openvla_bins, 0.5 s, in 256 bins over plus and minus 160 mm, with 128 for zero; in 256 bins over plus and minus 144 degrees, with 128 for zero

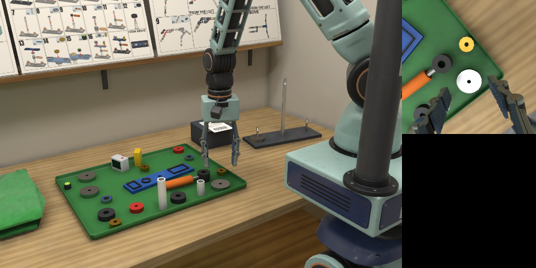R 55 70 1129, 3 93 37, 99 -7 10, 66. Base. Camera 568, -2 -93 -36

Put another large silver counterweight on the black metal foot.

128 140 126 128 128 128 123 128 128 128
